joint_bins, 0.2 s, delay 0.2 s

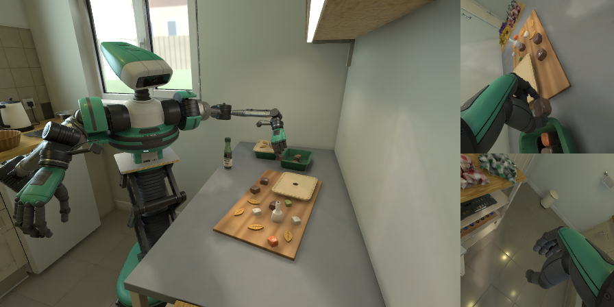R joints 51 54 -24 113 35 -109 61, 520 -349 176, 0 -1 -100, 78 -63 0, 40, tips 15 19 124, 21 74 125, 4 74 126, -12 75 122, -27 77 109. L joints 120 120 -107 95 113 -71 -86, 325 589 87, 24 18 -96, -62 79 -1, 19, tips 15 -23 124, 15 -69 126, 6 -45 65, -10 -41 58, -22 -41 52. Torso joints 240. Base. Camera 1139 -245 540, -78 51 -36, 55 84 0

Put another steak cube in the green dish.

128 128 128 128 128 128 128 106 128 128 128 128 128 128 128 128 128 128 128 128 128 128 128 130 114 124 91 138 114 100 9 128 128 128 128 128 128 128 128 128 128 128 128 128 128 128 128 128 128 128
